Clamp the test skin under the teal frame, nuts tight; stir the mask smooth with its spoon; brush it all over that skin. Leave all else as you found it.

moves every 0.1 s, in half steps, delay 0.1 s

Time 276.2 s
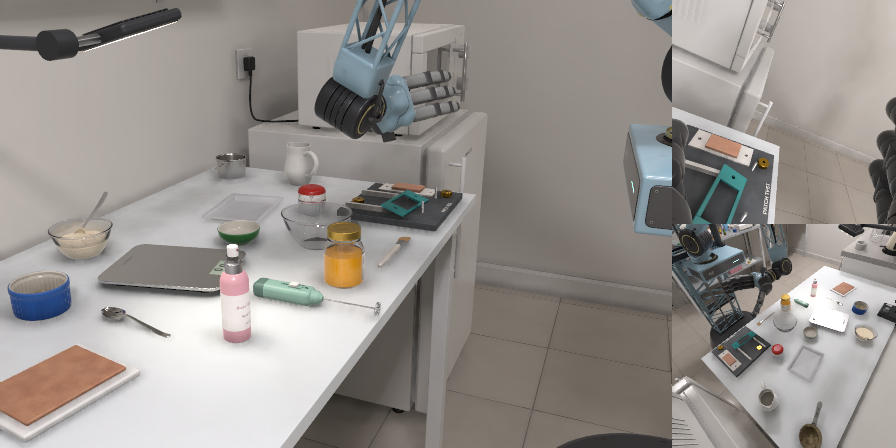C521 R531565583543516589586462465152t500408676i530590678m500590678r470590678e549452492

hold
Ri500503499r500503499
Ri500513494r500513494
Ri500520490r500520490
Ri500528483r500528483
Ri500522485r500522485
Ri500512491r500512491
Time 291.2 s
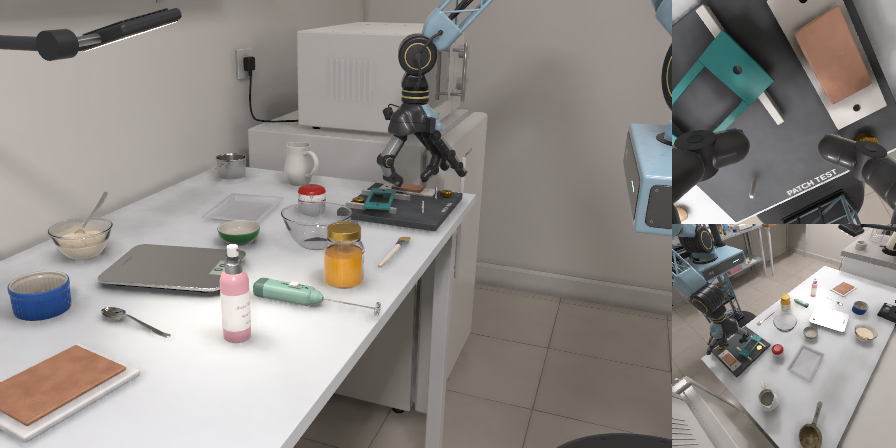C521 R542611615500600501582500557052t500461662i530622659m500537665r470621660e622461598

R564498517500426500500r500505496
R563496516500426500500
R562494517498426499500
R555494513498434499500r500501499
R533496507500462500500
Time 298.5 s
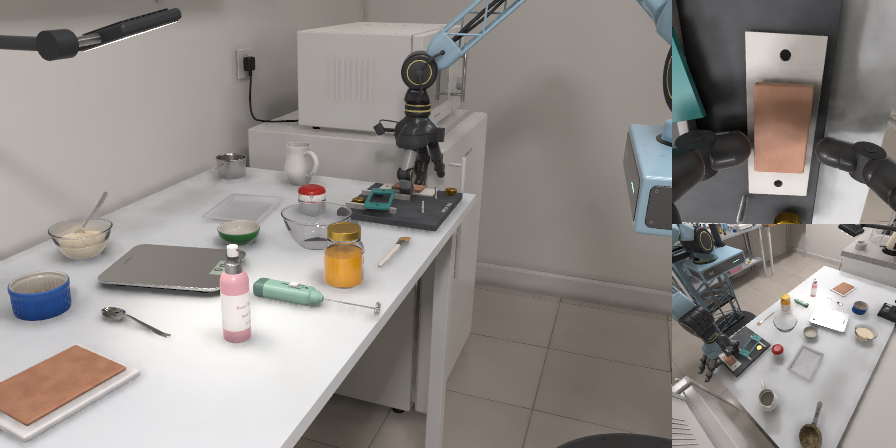C521 R544622632499600500542500591046t500464658i530624657m500533660r470624657e631479610

R498500499m500495500
Rt500499501m500497499
Rt500501500i500497502m500494498r500495504
Ri500494505m500495498r500493506
Rt500502498i500493506r500492506
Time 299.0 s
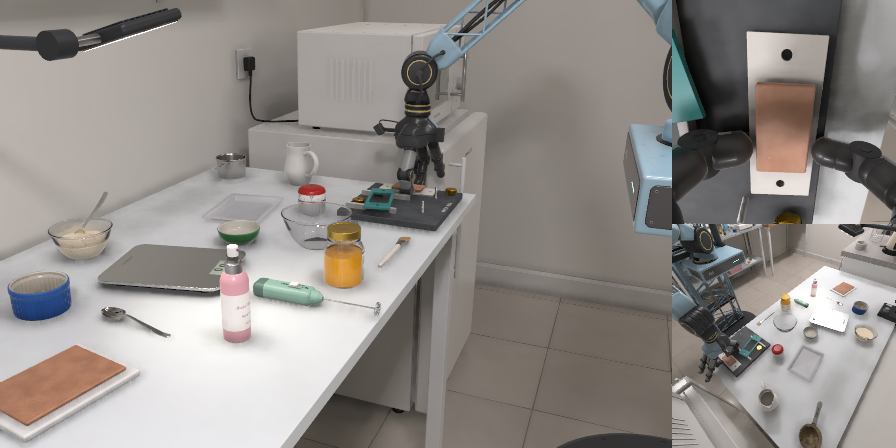C521 R544622632499600500542500591043t500465659i530622659m500531660r470622659e631479610

R501492498t500503498i500492506m500495498r500492506
R501478498i500492506m500494498r500492506
R500464500t500504498i500492506r500492505
R498454499i500492505r500492505
R501452494501508498500i500492505r500492505
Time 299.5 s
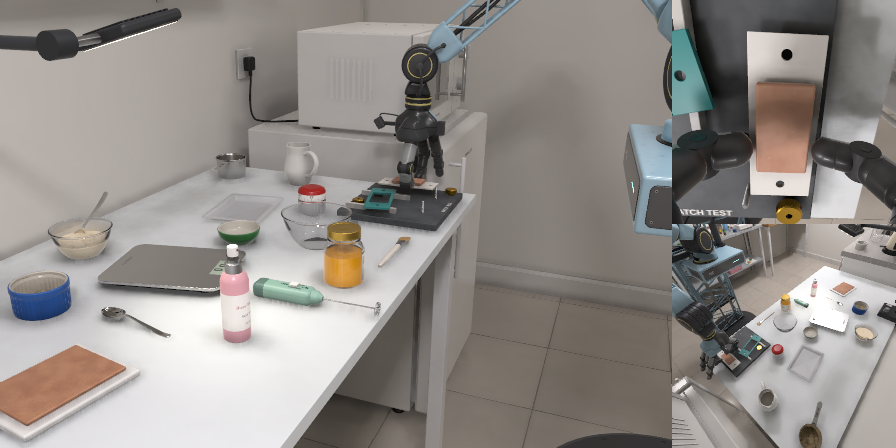C521 R544617632499600500542500591043t500464658i530611668m500531660r470610668e632476609

R503456488498520499500r500492505
R502464480498532499500i500493504m500493498r500492505
R503472474500544500500r500491504
R504482465500554500500
R505490459500564500500i500497502r500495502
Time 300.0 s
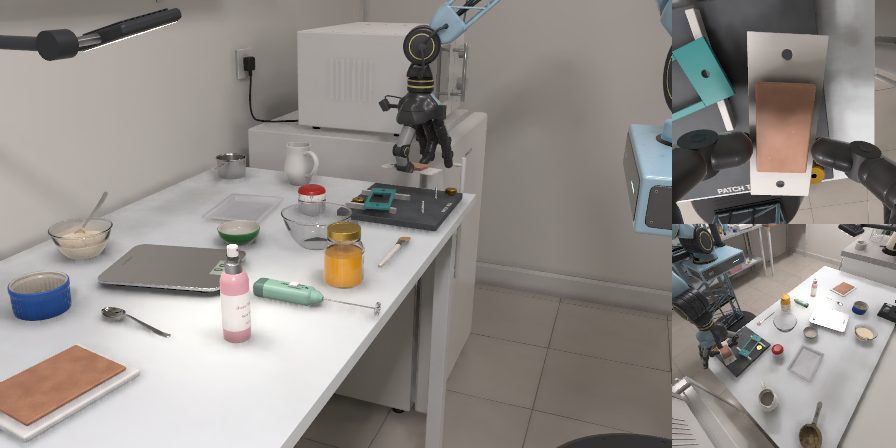C521 R545607627499600501565500576043t500465658i530601674m500531660r470597675e633467603

R509496457498570499500
R507496456498572499500
R507498456500574500500i500500499
R506502455500574500500
R506504455500572500500
